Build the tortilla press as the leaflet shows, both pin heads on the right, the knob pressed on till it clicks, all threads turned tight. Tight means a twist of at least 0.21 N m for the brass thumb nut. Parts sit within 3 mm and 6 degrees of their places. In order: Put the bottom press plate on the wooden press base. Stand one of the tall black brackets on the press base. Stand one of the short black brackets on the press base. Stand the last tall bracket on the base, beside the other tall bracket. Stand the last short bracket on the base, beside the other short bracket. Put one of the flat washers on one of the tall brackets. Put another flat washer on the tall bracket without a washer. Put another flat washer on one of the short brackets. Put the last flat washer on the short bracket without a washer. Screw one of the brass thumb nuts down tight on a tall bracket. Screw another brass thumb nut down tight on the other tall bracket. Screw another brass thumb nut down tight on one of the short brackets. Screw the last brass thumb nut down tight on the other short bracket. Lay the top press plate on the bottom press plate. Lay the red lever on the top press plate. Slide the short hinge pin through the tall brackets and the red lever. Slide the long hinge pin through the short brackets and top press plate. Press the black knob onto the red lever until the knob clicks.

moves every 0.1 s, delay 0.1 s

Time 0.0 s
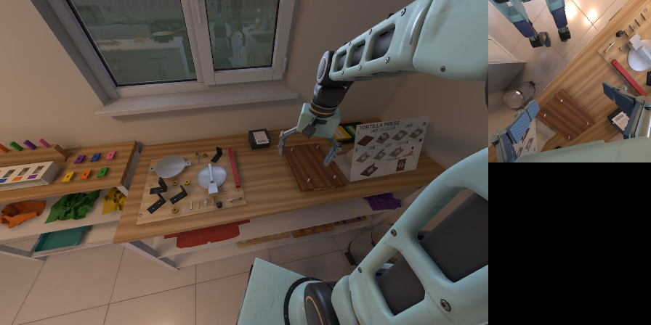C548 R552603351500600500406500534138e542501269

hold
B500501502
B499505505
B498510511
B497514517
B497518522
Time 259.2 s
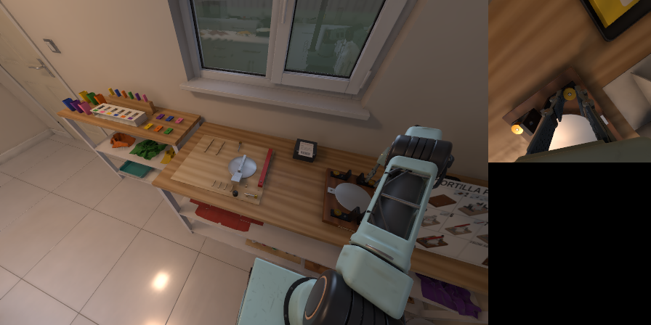C548 R662666371500600500573500432027e597567319

R500500500500501500509
hold
R500500500
R500500500500497500500
R500500500500478500500
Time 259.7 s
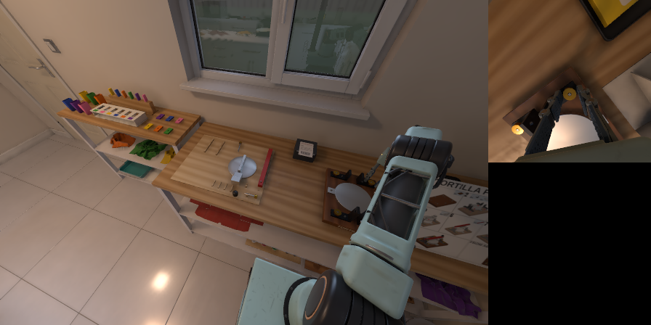C548 R662666371500600500573500431036e597567319

R500499500500459499500
R500499500500450500500
R500499500500452500484
R501501499500470500500
R500500500500489500500
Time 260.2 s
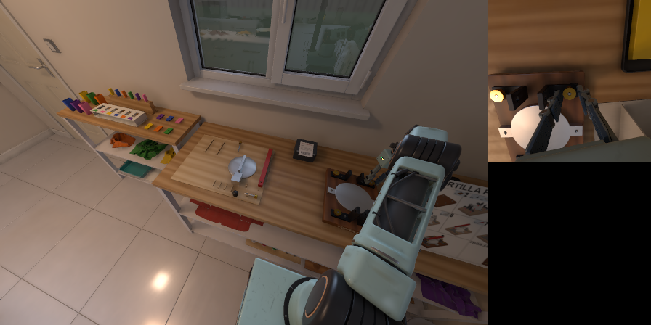C548 R662666371500600500600500493036e599566317

hold
hold
hold
R501500500500503500491
R501500500500518500500
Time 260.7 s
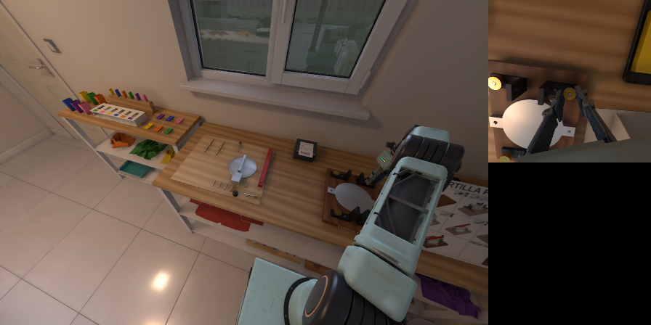C548 R662666371500600500600500503027e599566317

R501500500500531500500
R501500500500524500500
hold
hold
hold
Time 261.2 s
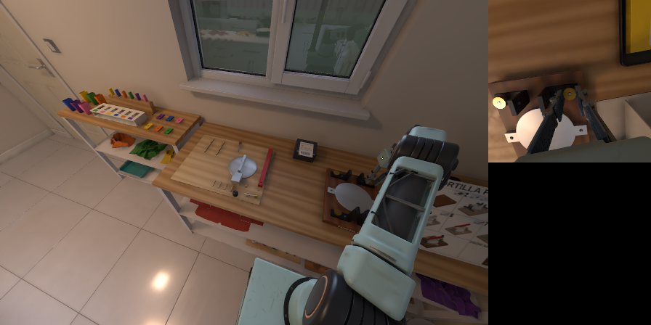C548 R662666371499600500597500474027e599567317

hold
hold
R501500500500502500510
hold
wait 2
R499496500
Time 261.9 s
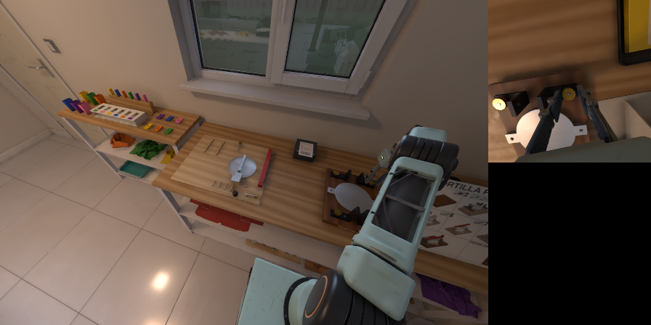C548 R662666371500600500596500473037e599567317

R499488500e500491496
R496477500500496500500
R491468501500487500500
R477470505500479500497
R459481508500474500500
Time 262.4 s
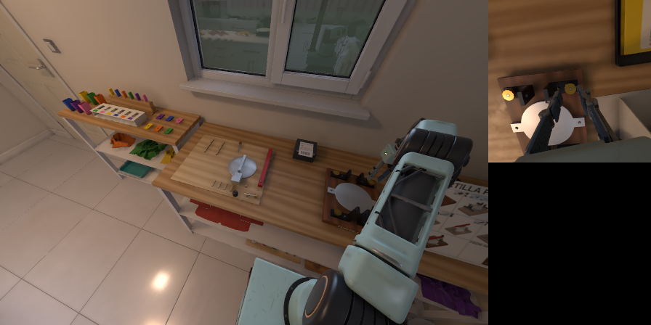C548 R660657371500600500598500481037e597560316

R448491509500472500500
R445496509500471500500
R446499509499472500500
R445500510499471500500
R445500510500472500500
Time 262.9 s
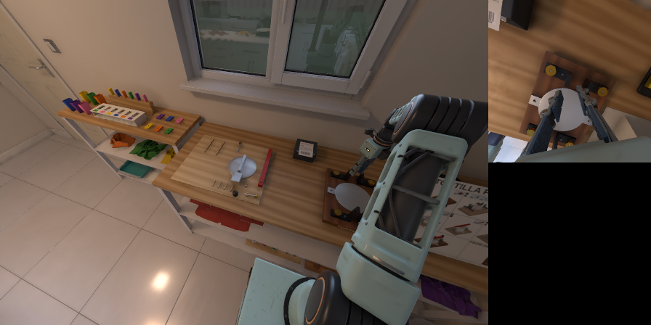C548 R637651375500600500596500528034e583541315

R445501510500472501500
R447501509499472501500e485488498
R446501510500472501500e485490498
R445500510500472501500e483491500
R446500509500472500500e483493501
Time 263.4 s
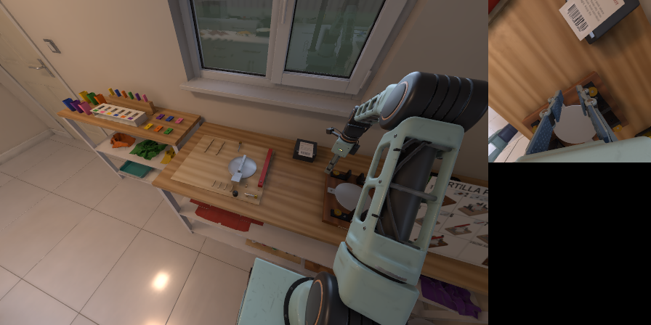C548 R604652381500600500563500577034e572533315

R446500509500471500500
R445501509500472500500
R445501510500472500500
R446501510499472501500
R446500510499472501500
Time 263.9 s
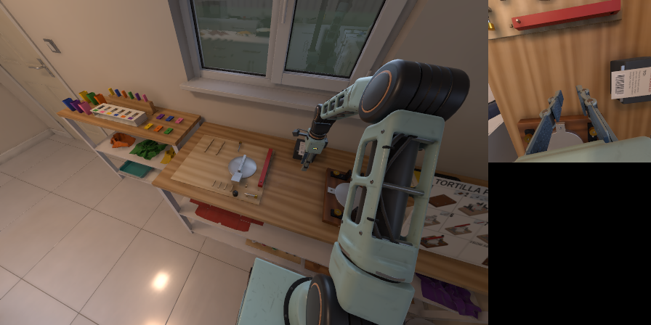C548 R574652387501600500514500599034e562530316

R446500509500472500500
R445501509500472500500
R446501509500472501500e487507508
R447501510500472501500e487509509
R446500510500472500500e484510510
